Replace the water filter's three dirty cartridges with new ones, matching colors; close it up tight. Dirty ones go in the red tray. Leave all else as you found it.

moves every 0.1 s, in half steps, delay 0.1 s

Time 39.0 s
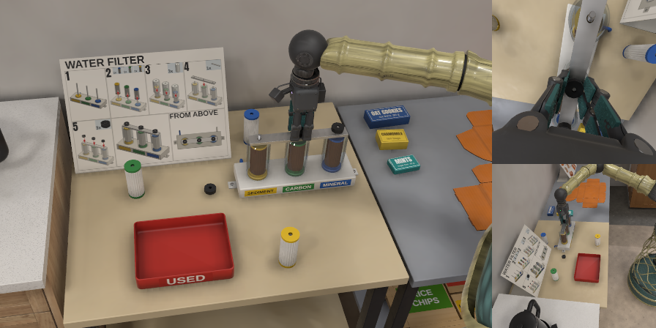C544 R537739531500600501485499599028e651681489

hold
R499500498500496500500
hold
R487498490
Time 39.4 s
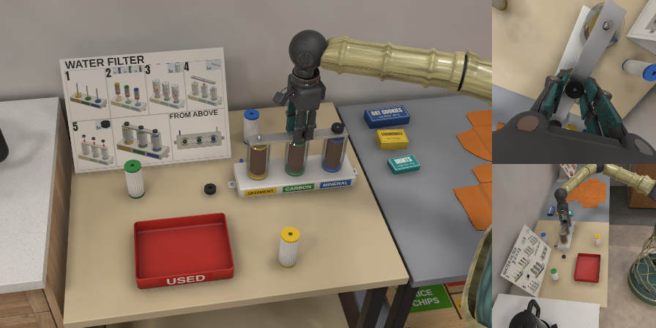C544 R537739530500600500469500595033e651682489

R471498478
R468498486
R476498499
R501496513
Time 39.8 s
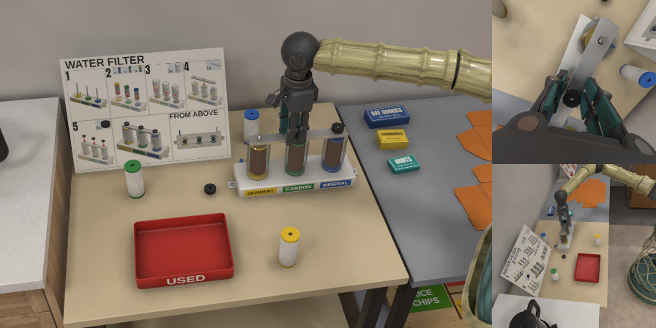C544 R532739529500600500469500595033e647680489

R529496516
R547498519
R553498523
R538500508
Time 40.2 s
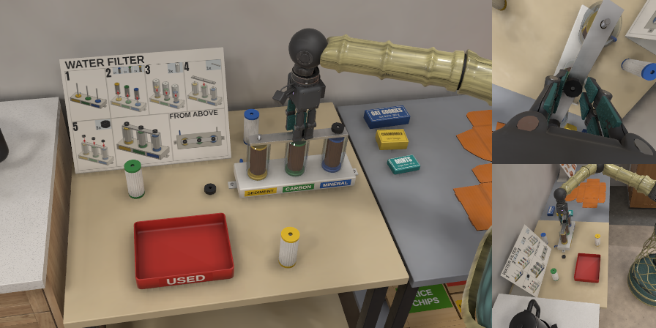C544 R539739532500600500469500595034e650681489

R522500491
R496498480
R473498477
R456496473
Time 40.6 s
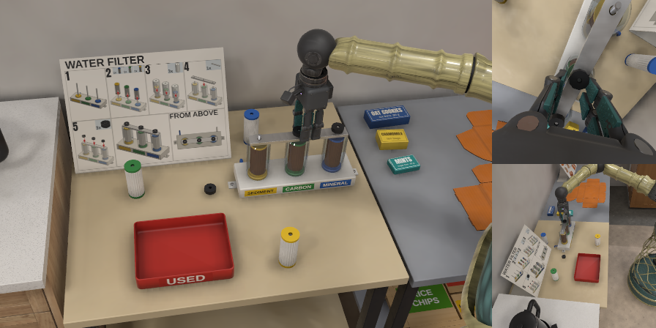C544 R540739531500600501470499595035e653682488

R445496469
R455496480
R469496498e479504507
R495496509
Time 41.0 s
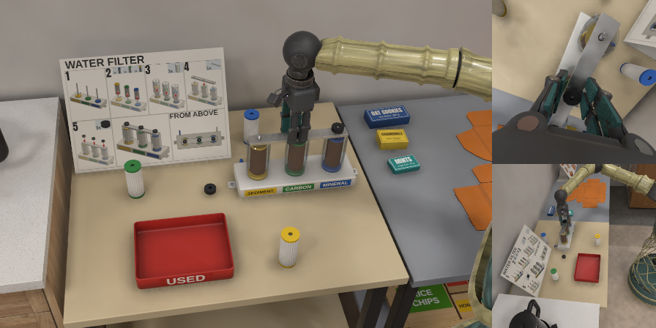C544 R533739529500600501470500595033e647679489

R523498514
R544498520
R555500522
R548506514
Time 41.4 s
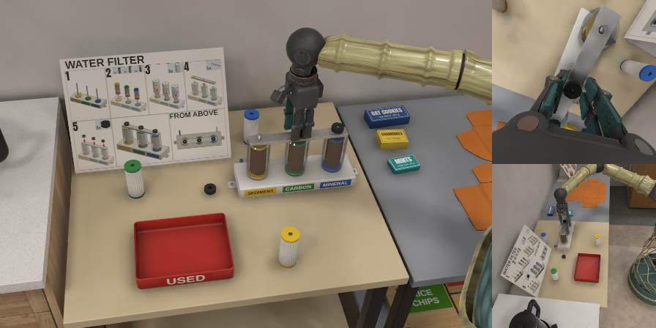C544 R539738532500600500469500595034e652682488

R527506493
R494502476
R467494475
R448494470
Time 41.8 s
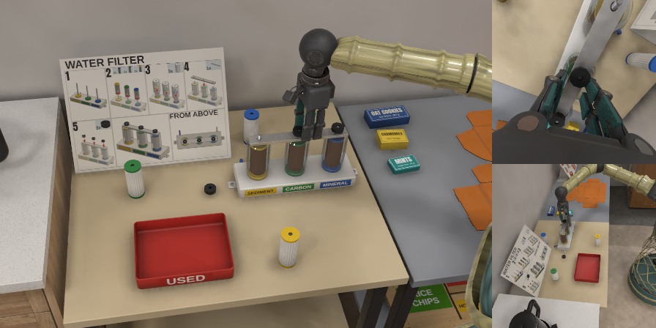C544 R541739531499600500470499595034e653682488

R440494467
R451494477
R467494499
R495494509
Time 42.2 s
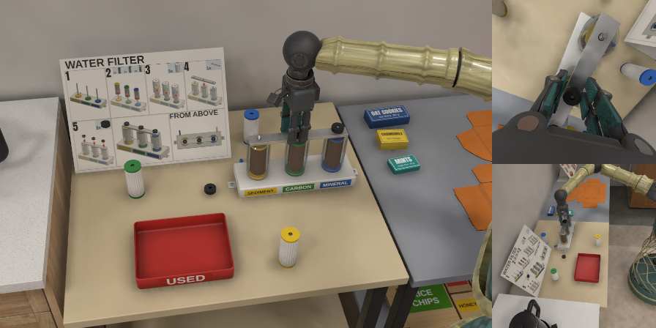C544 R532739529500600500470500595034e645678490

R523496514
R545498520
R556502524
R551510517
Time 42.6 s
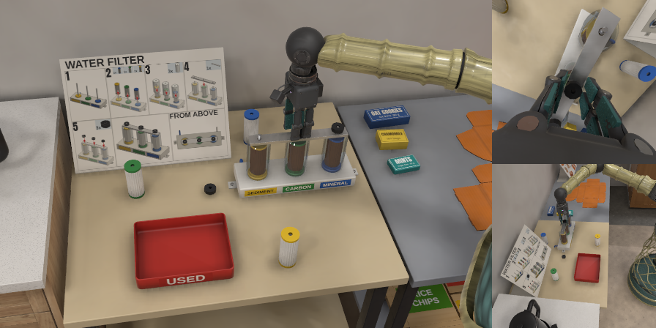C544 R537737530500600501469499595033e649680489

R532510497
R494500476
R464492472
R444492470
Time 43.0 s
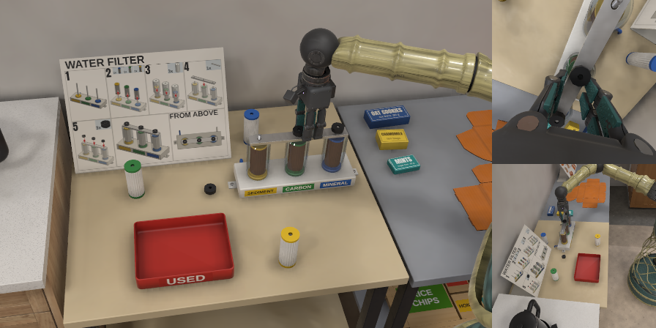C544 R542739532499600500470500595034e655683488

R437492464
R449492478
R469492498
R495492509
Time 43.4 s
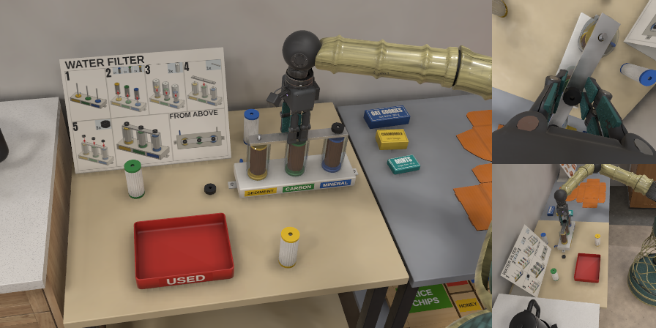C544 R532738529500600500469500595033e644677490

R526498515
R546498522
R559498527
R552508519
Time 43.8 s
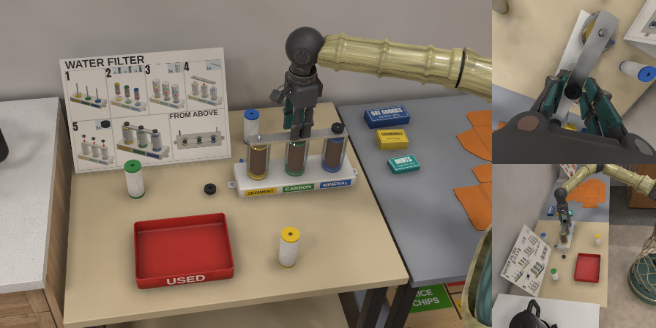C544 R537736530500600501469499595033e649679489

R535514500e528522494
R498504481
R467496473
R445496467
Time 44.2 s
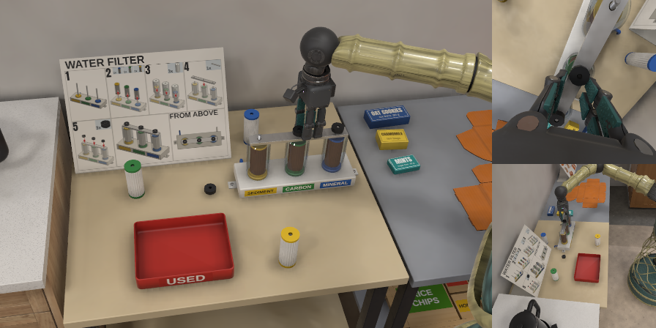C544 R542738532499600500470500595034e655683488

R437494466
R450494469
hold
hold
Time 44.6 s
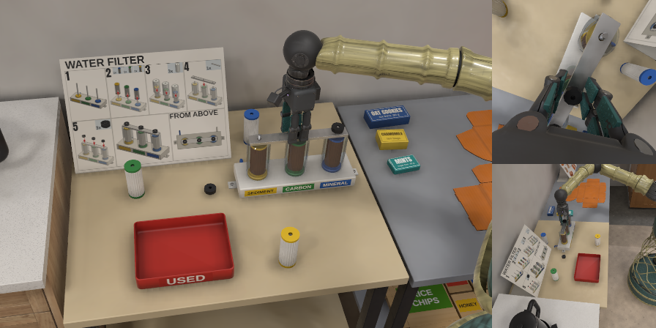C544 R533739529500600501470499595035e646679489

hold
hold
hold
R498494501
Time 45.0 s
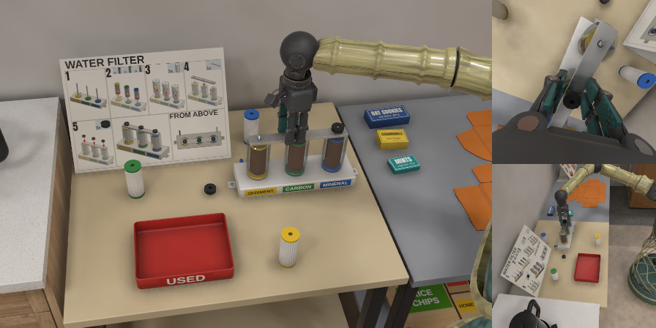C544 R532739528500600501469499595035e645678490

R499492513
R517494519
R537504521
R551506522
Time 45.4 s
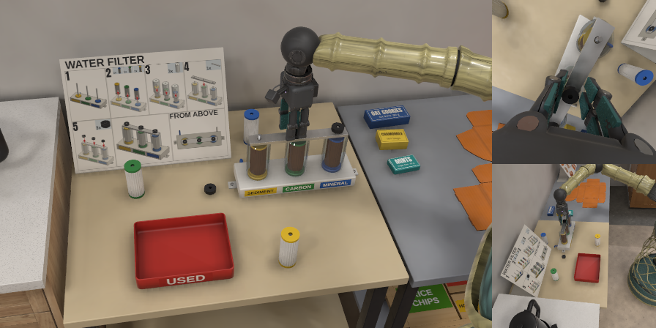C544 R535737530500600501469499595033e648680489

R555506522
R540508507
R513502486
R480498474
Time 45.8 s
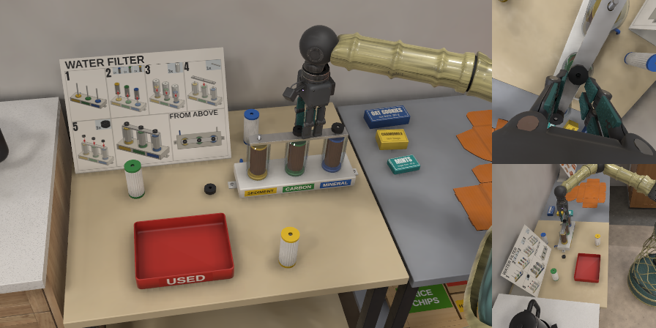C544 R543738532499600500470500595034e655683487

R458494472
R445494469
R444494470
R457494486
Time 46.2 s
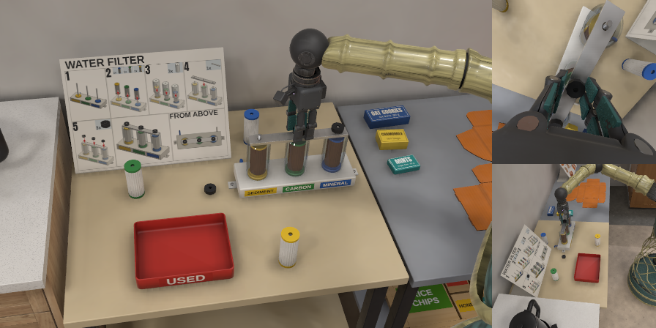C544 R536738530500600500470500595034e650680489

R477494501
R503494507
R525496509
R529496507
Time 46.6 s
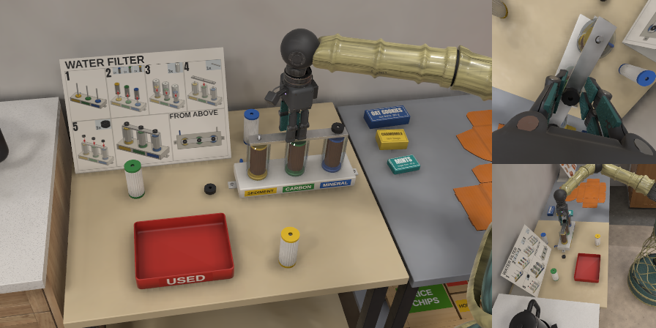C544 R534738530500600501470500595033e648679489

R526498504
R518504506498500501482
hold
hold
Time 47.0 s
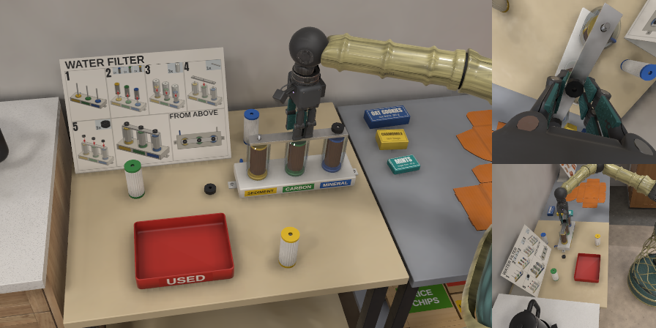C544 R537737531499600500469500595028e651681488

hold
R500500496499494498500
R500500496499462498500
R500498496499430498500e499510503
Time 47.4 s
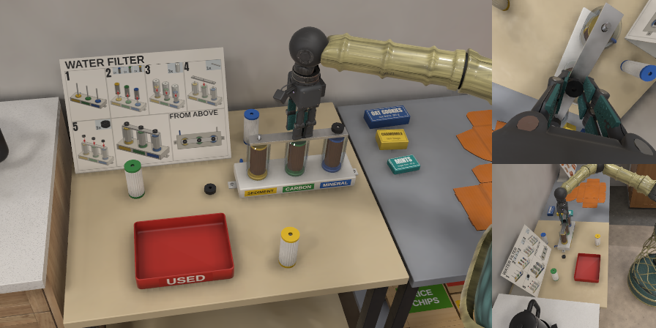C544 R537737531500600500464500593027e651681488

R500494496499434498500
R500492496500454500500
R500490496500476500500
hold
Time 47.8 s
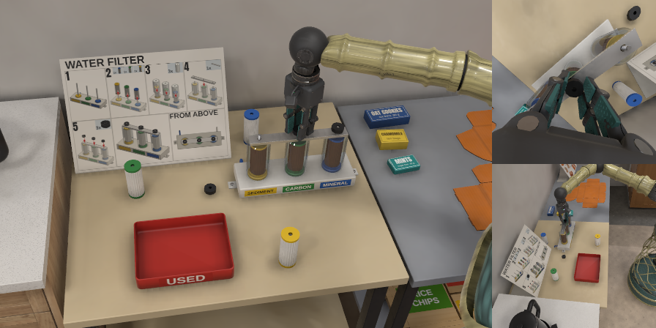C544 R537737531500600500429500570027e651682489

hold
R500494496
R499496498500500500510
R499496498499500498506
hold
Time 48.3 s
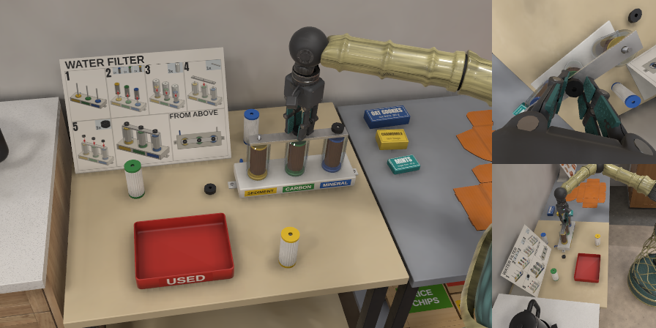C544 R537737531500600500429500570036e650682489

hold
R498500494
R490500476
R479498461
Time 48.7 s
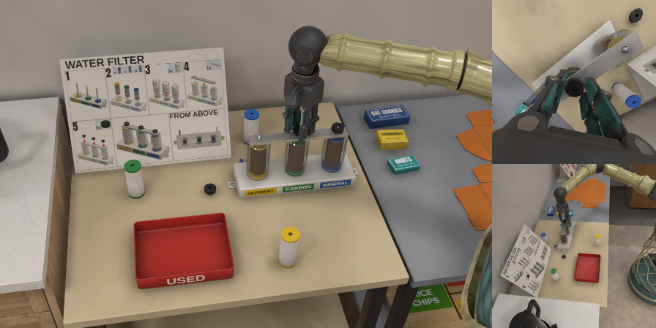C544 R537737530500600500429500570033e650682489

R476498473
R481498497
R502498521500500500500
R527500536
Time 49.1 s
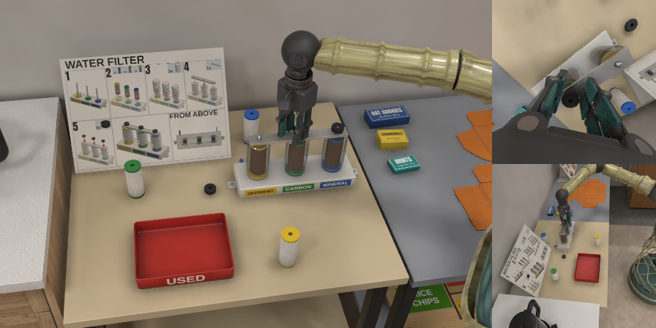C544 R532737527500600500429500570033e647680489

R537500545
R534500540
R529500516
R518500492
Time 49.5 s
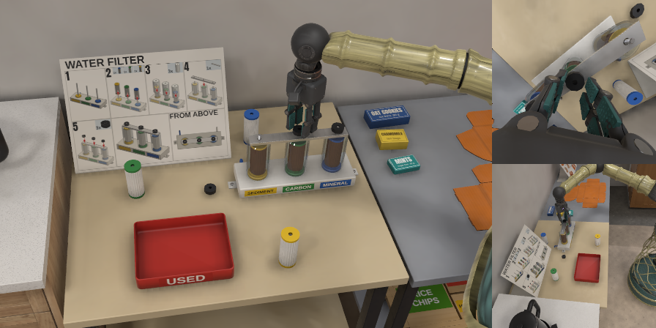C544 R540737535500600500429500570033e652682488

R498500470
R476498458
R465498448
R463498449
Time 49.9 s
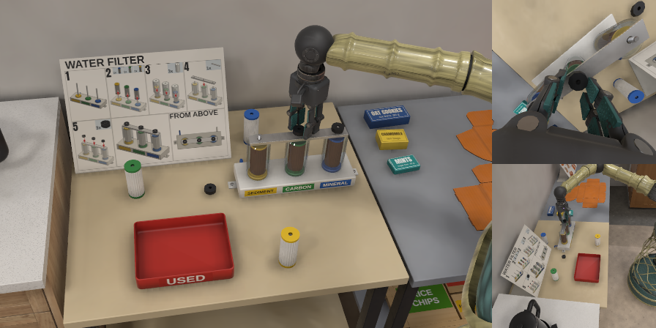C544 R539737532499600501429499571035e652682488

R466498471
R477498492
R498498512
R520500522
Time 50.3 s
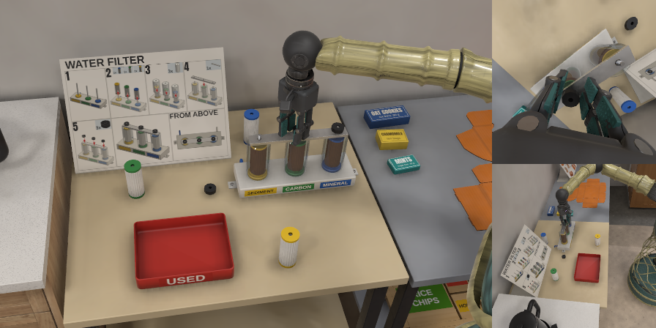C544 R533737527500600501429500570034e647679489

R527500521
R525502518
R514504507
hold
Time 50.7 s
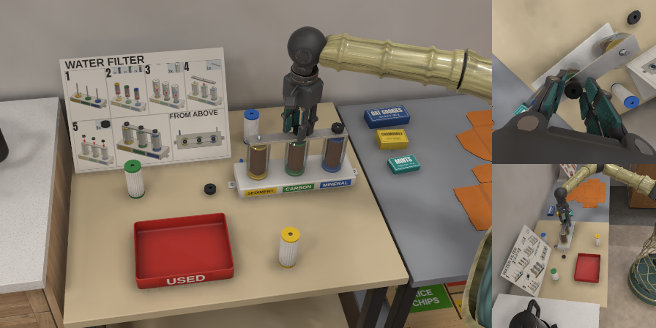C544 R537737530500600500429500570033e650681489

hold
R494496492500500500483
hold
hold
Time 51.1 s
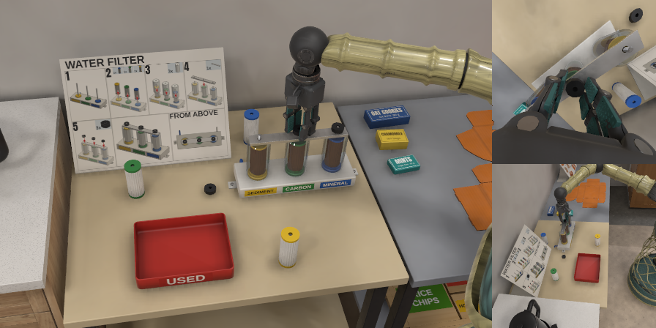C544 R537737530500600500429500570030e650681489

hold
R503500497500492500500
R503500497500460500500
R503498497500430500500
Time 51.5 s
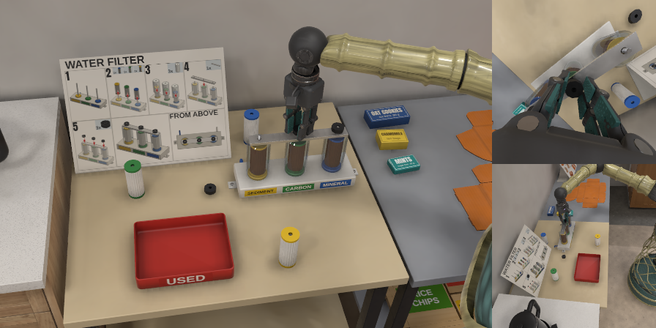C544 R537737530500600501427499569027e651681489

R501494497500434500500e501510502
R501492497500454500500
R501490497500476500500
hold
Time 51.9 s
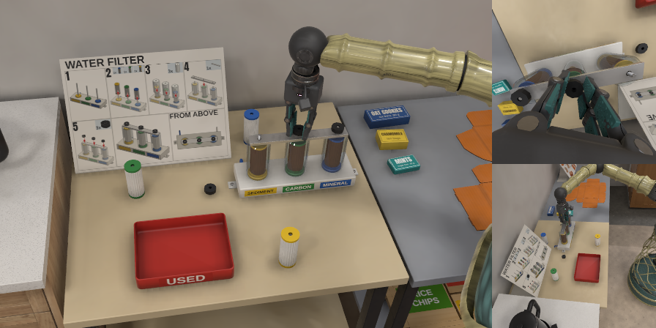C544 R537737530500600500404500529027e651683489

hold
R501490497500462500500
R501490497500422500500
R501490497500406500500
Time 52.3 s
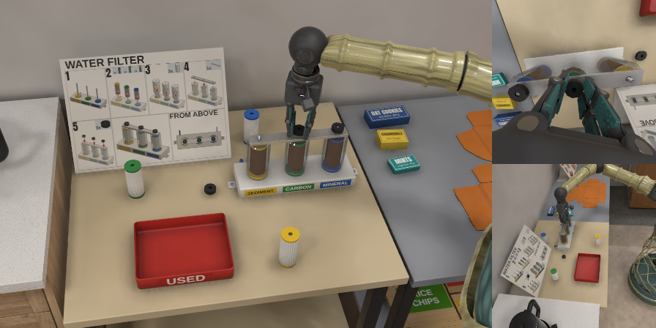C544 R537737530500600500401500517027e651683489

R501490497500402500500
R501490497500402500500
R501498497500408500500
R501502497499440498500
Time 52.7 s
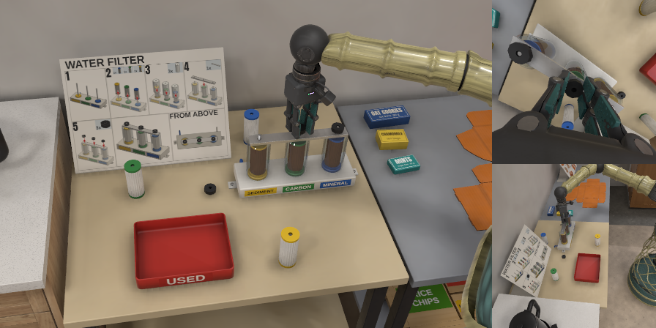C544 R537736530499600501415500447027e651683489

R501500497499476498500
hold
hold
R499486498500508500500
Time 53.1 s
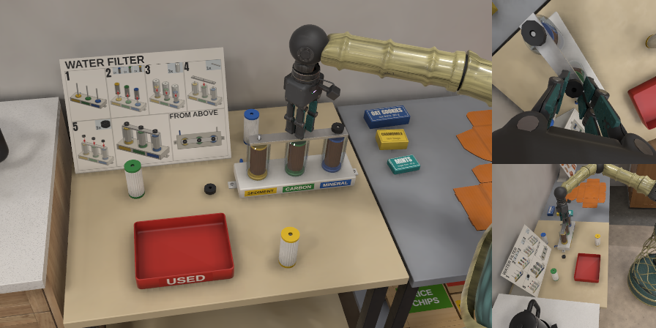C544 R537736530500600500433500426027e651683489

R500474500500520500500
R501462513500546500500
R501464528500572500500e488494503
R501496552500584500500
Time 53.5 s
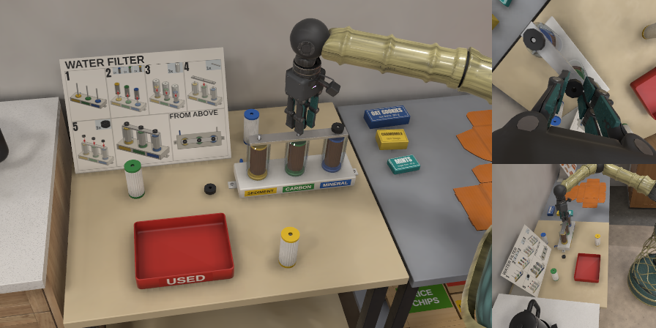C544 R537731532500600500421500439027e650681489

R502532571502586499500
R502552580502584499500
R502560580502582499500
R502566575502584499500
